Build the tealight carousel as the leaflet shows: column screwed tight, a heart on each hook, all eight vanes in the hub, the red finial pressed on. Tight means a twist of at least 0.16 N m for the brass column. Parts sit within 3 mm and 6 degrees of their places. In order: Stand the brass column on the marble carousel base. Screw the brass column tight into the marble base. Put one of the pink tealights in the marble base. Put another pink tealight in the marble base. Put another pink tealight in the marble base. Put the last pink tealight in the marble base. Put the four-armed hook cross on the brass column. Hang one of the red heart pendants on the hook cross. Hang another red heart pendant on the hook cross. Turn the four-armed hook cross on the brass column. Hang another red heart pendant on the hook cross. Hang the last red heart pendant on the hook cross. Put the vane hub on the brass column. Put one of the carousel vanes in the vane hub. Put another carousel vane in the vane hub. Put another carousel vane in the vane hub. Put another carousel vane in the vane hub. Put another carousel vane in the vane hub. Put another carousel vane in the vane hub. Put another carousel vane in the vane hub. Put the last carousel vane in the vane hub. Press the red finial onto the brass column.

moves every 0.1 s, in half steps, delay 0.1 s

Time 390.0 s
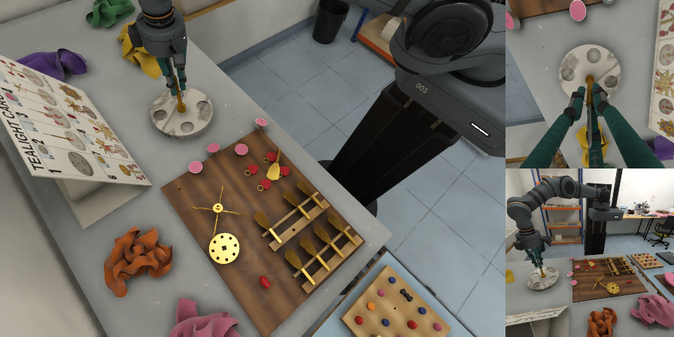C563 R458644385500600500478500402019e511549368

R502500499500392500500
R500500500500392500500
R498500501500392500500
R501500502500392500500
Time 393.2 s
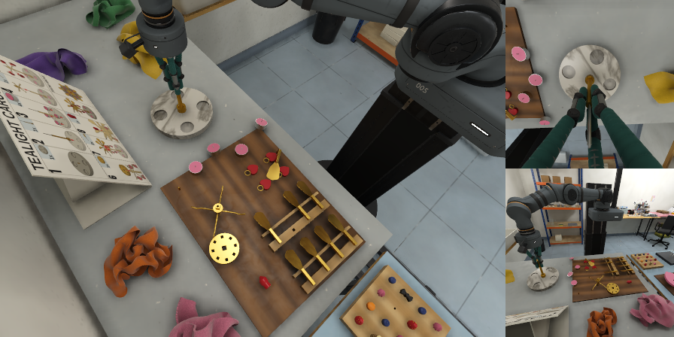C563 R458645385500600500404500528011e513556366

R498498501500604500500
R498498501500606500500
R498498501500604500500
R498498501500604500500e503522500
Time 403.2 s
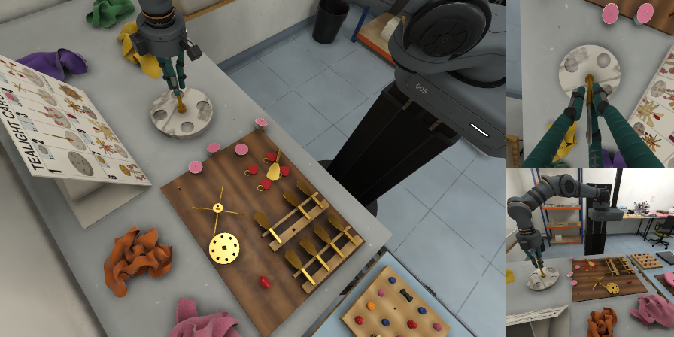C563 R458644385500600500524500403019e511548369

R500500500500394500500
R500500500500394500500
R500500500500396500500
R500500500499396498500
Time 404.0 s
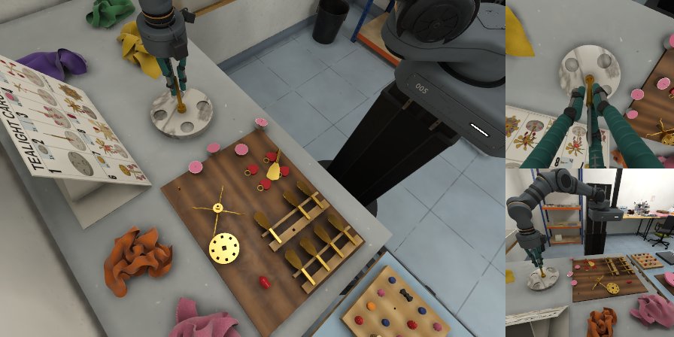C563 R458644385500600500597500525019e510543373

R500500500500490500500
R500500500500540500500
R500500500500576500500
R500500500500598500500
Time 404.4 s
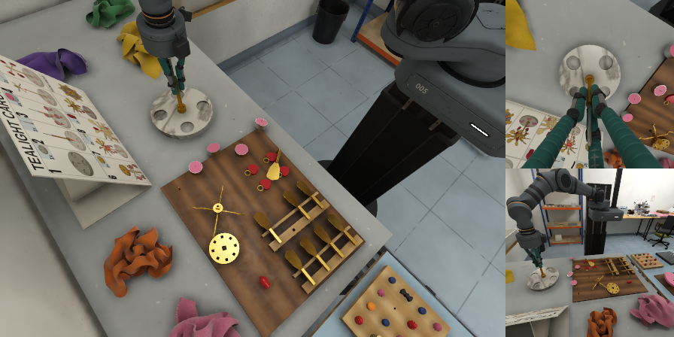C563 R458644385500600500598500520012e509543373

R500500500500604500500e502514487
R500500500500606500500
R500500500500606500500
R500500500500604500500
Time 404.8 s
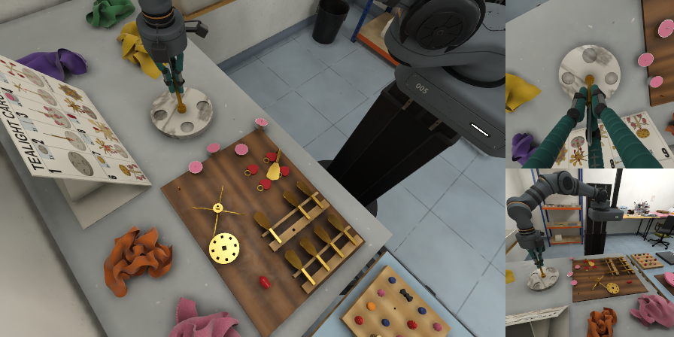C563 R458644385500600500583500444011e510545371

R500500500500604500500
R500500500500606500500
R500498500500604500500
R500498500500604500500
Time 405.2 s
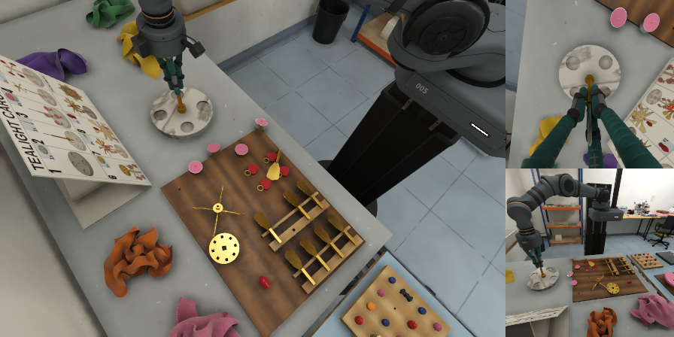C563 R458645385500600500517500401011e511547369

R500498500500604500500
R500498500500606500500e506518492
R500498500500606500500
R500498500500604500500
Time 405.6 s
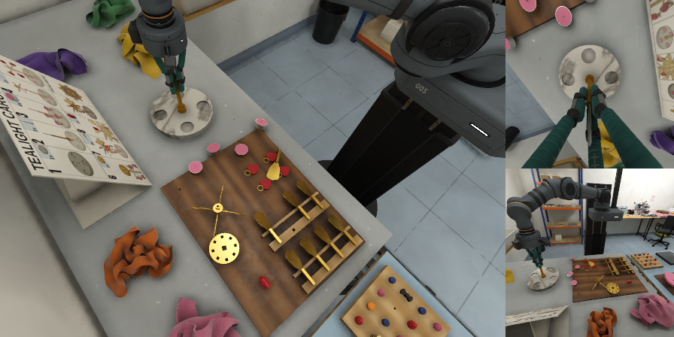C563 R458645385500600500440500420011e512551368

R500498500500604500500
R500498500500606500500
R500498500500606500500e503524495
R500498500500606500500
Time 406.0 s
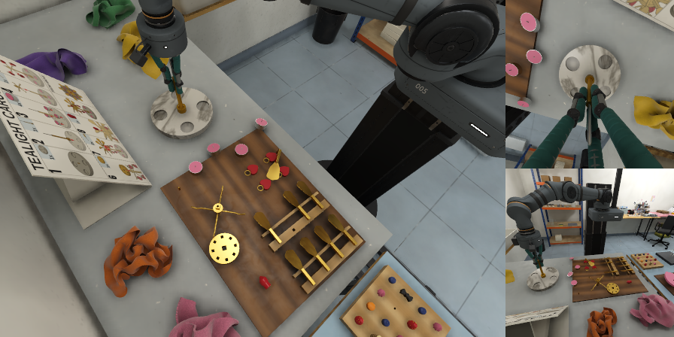C563 R458645385500600500401500487011e512554367

R498498501500604500500
R498498501500606500500
R498498501500606500500
R500498500500606500500
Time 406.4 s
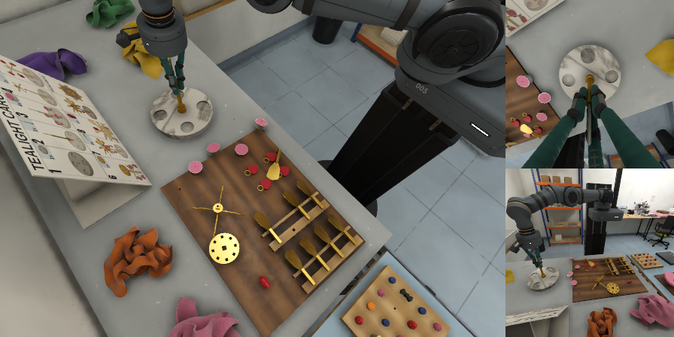C563 R458645385500600500423500563011e513559366

R498498501500604500500
R498498501500604500500
R498498501500606500500
R498498501500602500500
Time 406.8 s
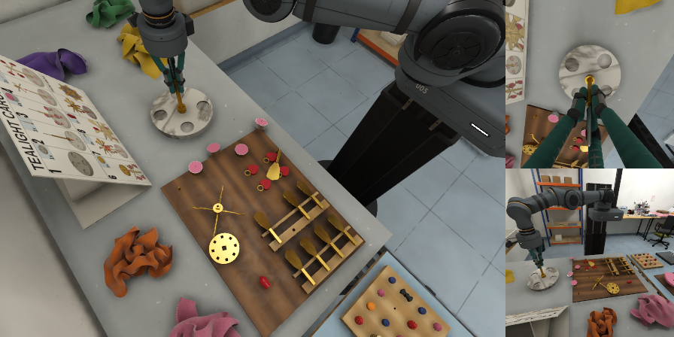C563 R458645385500600500502500600011e514563365

R498498501500584500500e498524501
R498498501500562500500
R498498501500534500500
R498498501500512500500
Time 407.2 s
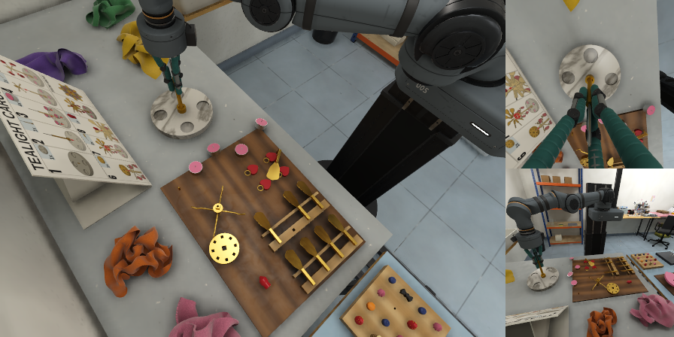C563 R459645385500600500547500588011e514566365

hold
hold
R498498501500474500510
R498498501500446500508
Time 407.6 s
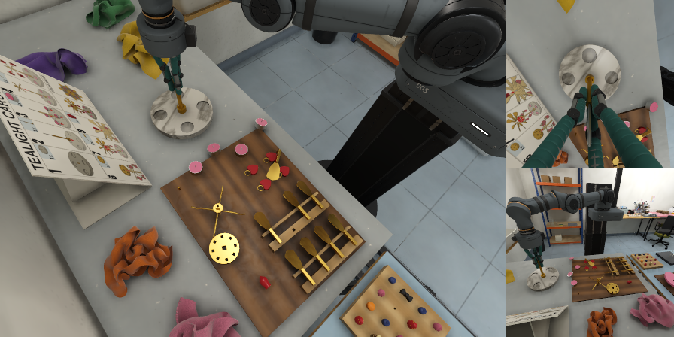C563 R458645385500600500547500588011e514567365

R500498500500422500500
R502500499500402500500
R502502499500396500500
R500500500500396500500
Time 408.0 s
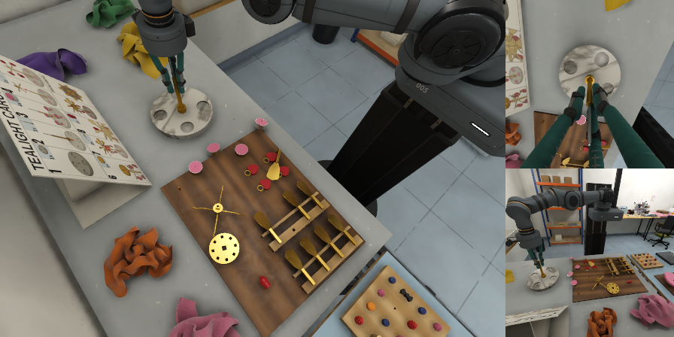C563 R458644385500600500475500597019e513562366

R500500500500396500500
R500500500498394501500e501488502
R502500499498394501500
R500500500500396500500
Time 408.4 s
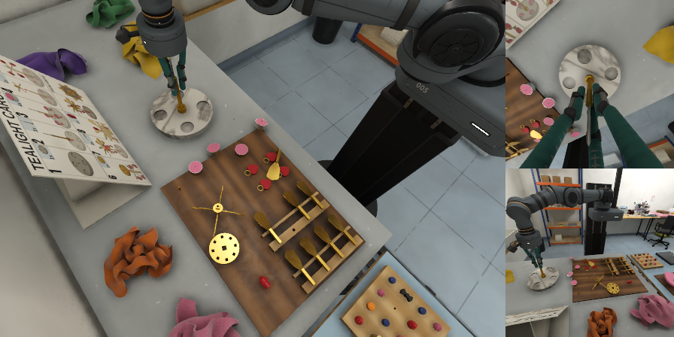C563 R458645385500600500418500558019e513559366

R500500500500396500500
R500500500500394500500
R500498500498396501500
R500500500500396500500
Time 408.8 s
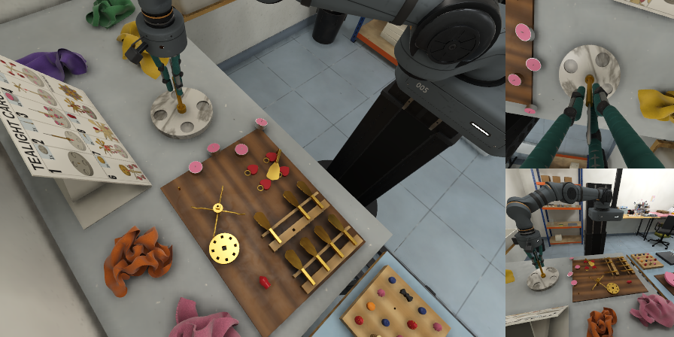C563 R458644385500600500404500472019e512554367

R498500501500394500500
R500500500500394500500e501486502
R501498502498396501500
R502498499498394501500
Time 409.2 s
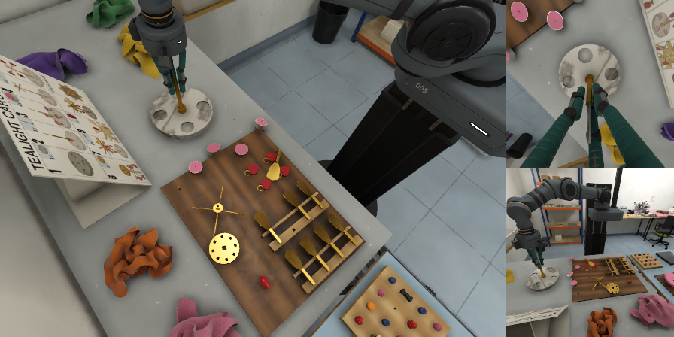C563 R458645385500600500446500416019e512551368

R500500500500396500500
R500502500500396500500
R500500500500396500500
R500498500500396500500
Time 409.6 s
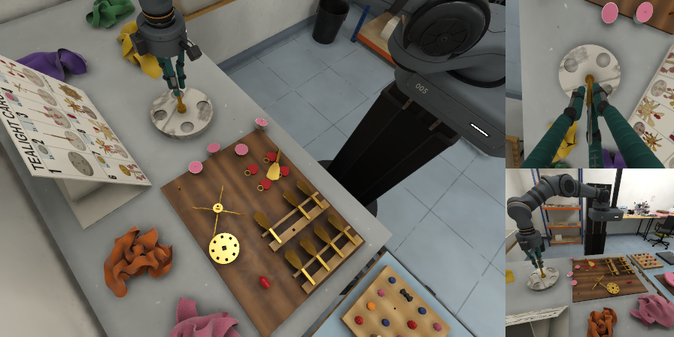C563 R458645385500600500523500403019e511548369

R500500500500396500500
R501500502500394500500
R500500500500396500500
R500500500500396500500
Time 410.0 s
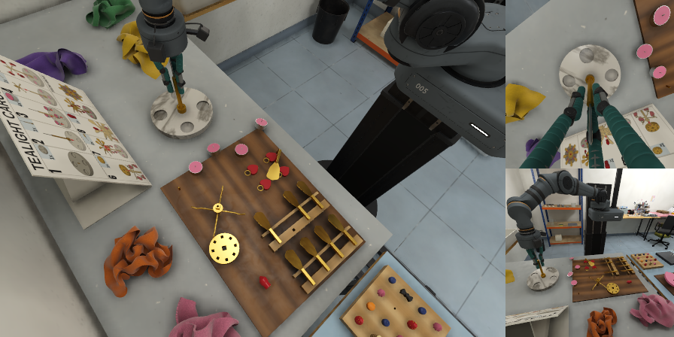C563 R458644385500600500591500458019e510544371

R500500500500394500500
R500500500500398500500
R500500500500416500500
R500500500500442500481
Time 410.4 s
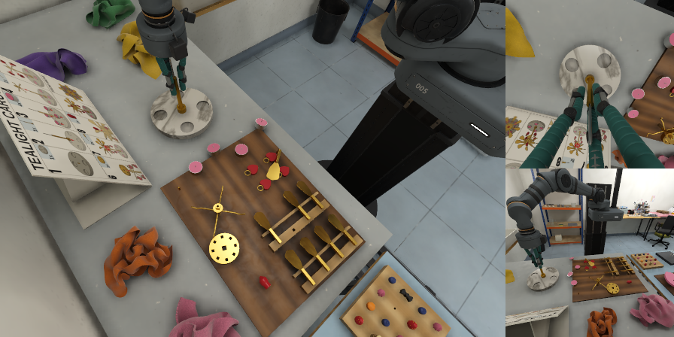C563 R458644385500600500597500524019e510543373

R500500500500490500500
R500500500499540498500
R500500500499576498500e503510492
R500500500500596500500
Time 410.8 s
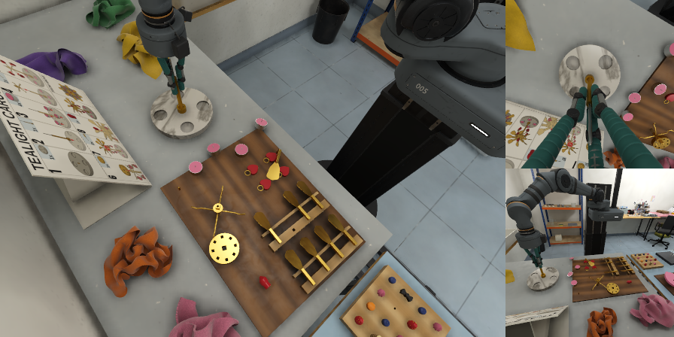C563 R458644385501600500598500519012e509543373

R500500500500604500500
R500500500500606500500
R500500500502606499500
R500500500500604500500
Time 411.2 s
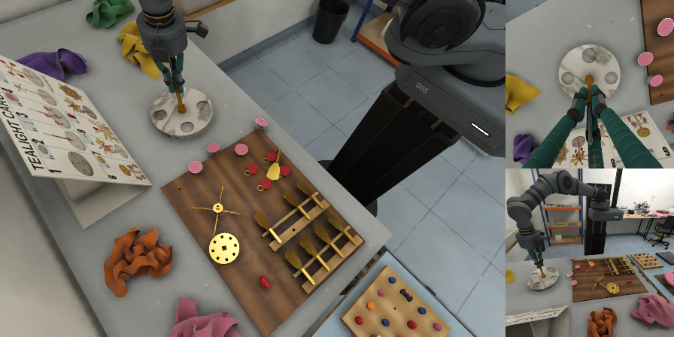C563 R458644385500600500576500435011e510545371

R500498500500604500500
R500498500500604500500e504520489
R500498500500604500500
R500498500500604500500
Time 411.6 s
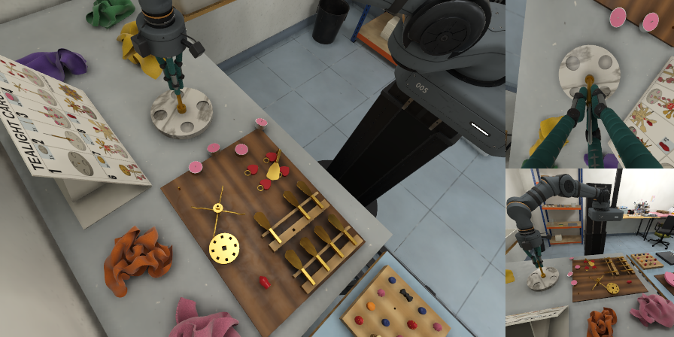C563 R458645385500600500516500401011e511548369

R500498500500606500500
R500498500500604500500
R500498500500604500500
R500498500500604500500
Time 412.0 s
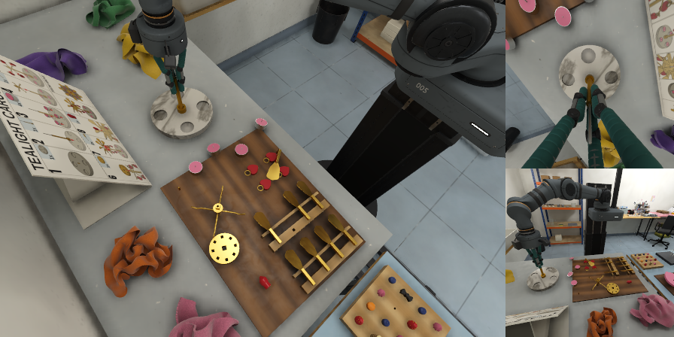C563 R458645385500600500440500420011e512551368

R500498500500606500500
R500498500500600500500
R500500500500462500500
hold
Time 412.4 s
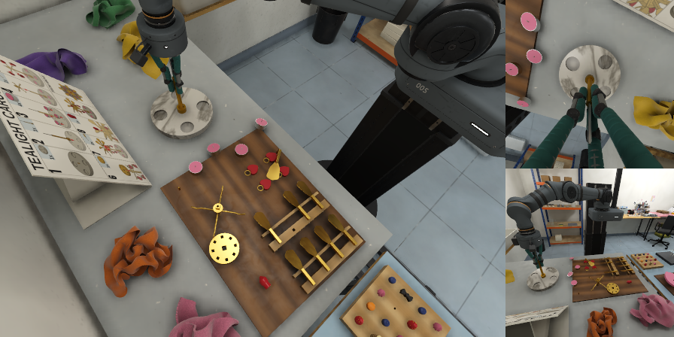C563 R458645385500600500404500473012e512554367

hold
hold
hold
R500500500500500500515
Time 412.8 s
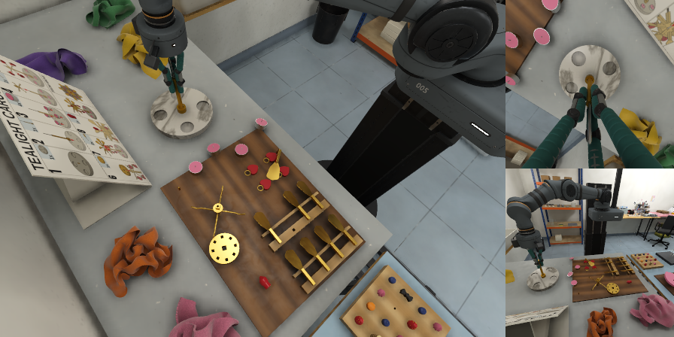C563 R458645385500600500417500445011e512552368

hold
hold
hold
hold
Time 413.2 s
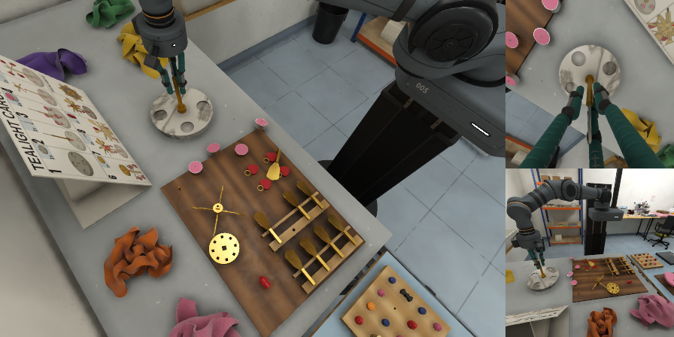C563 R458645385500600500417500445026e512552368

hold
R500500500501492502512
R502502499503476503500
R502504499505460506500
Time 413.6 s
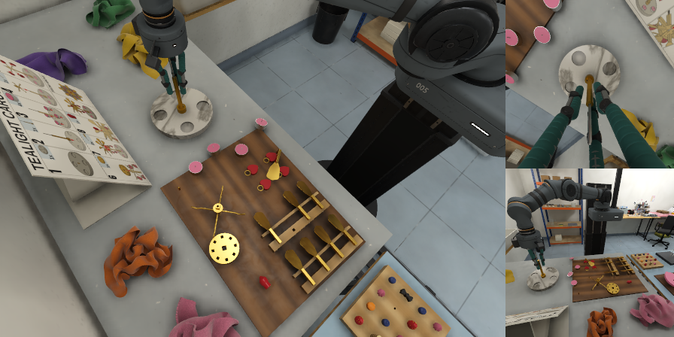C563 R458645385499600500420499440028e512552367

R502504499507452508500
R502504499508448506500e515490481
R501504502508448506500
R503504500510448505500
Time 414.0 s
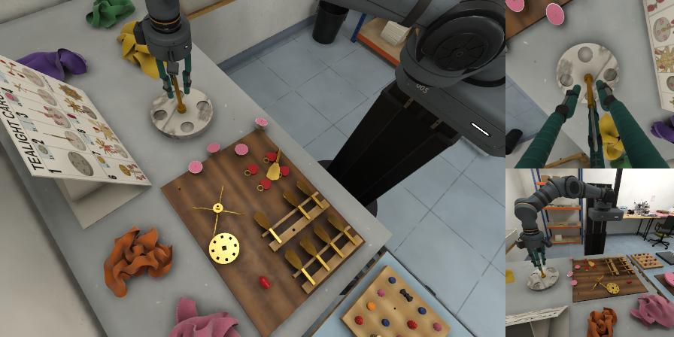C563 R459646385493600504452500412038e516548363

R502504499510448505500
R502504499511448504500
R503504500512448505500
R502504499514448504500
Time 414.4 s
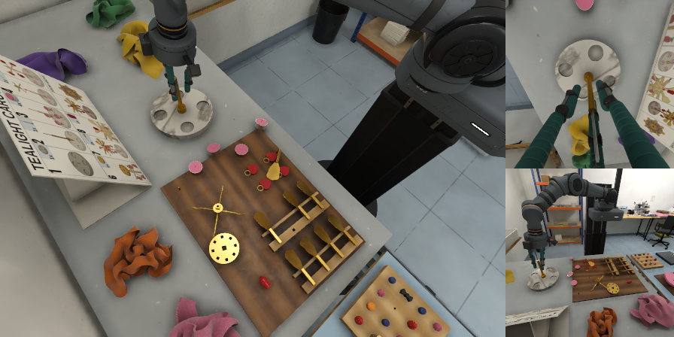C563 R459647385487599508485506401038e517546361

R502504499513448502500
R502504499514448501500
R501504502515450502500
R502504499517448501500
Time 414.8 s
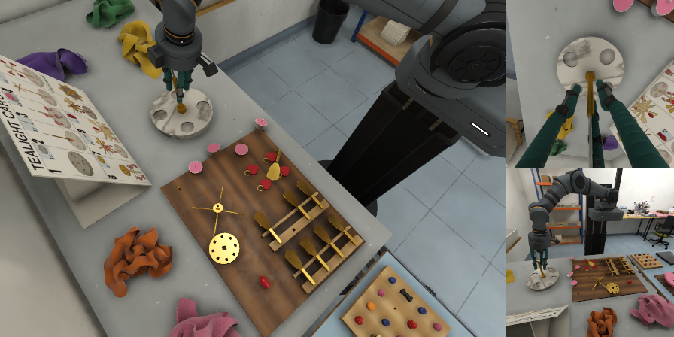C563 R459648384481597512525516404038e520543359

R503504500517450501500
R502504499517450501500e514498488
R503504500518450500500
R502508499520452498500
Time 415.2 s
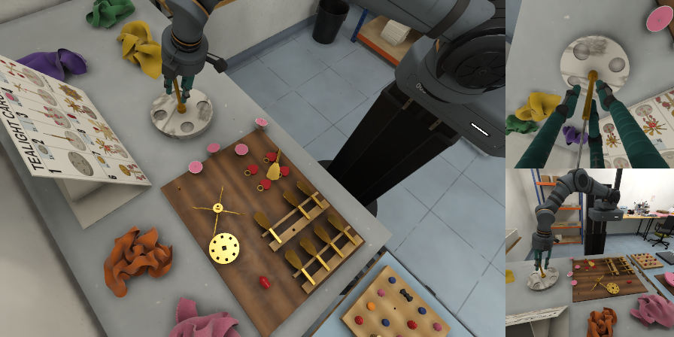C563 R459648384474595515559528424038e523542357

R500514500517456498500
R500528500514466498500
R500546500507480499500
R502554499503492500500
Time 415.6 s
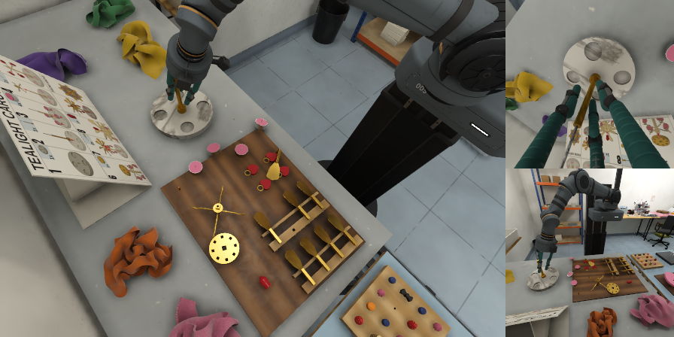C563 R460653384470594518579535449038e523543355

R500544500
R500528500
hold
hold
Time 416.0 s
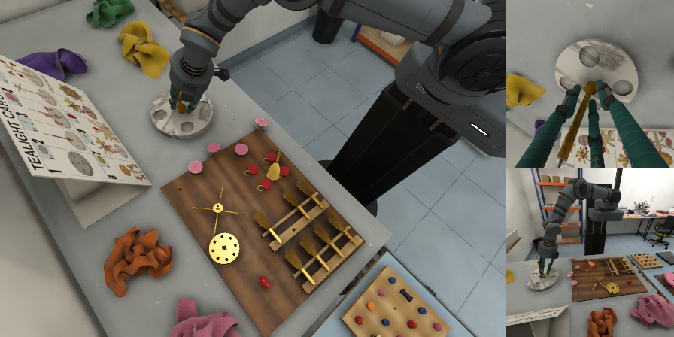C563 R460662384470594518580535451038e522550356

hold
hold
R497506500500500500496
R494510500
R497510500
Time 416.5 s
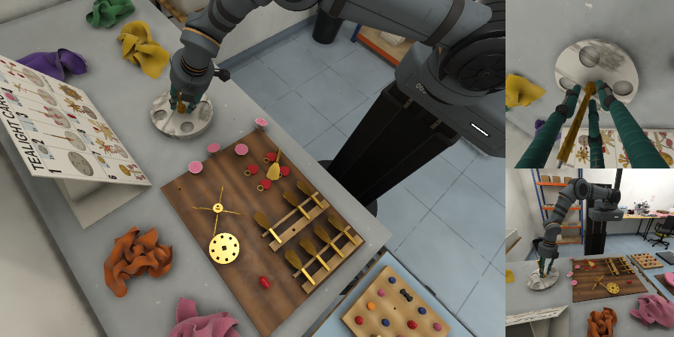C563 R460662384470594519579535451038e521551356

R500510500
R500506500
hold
hold
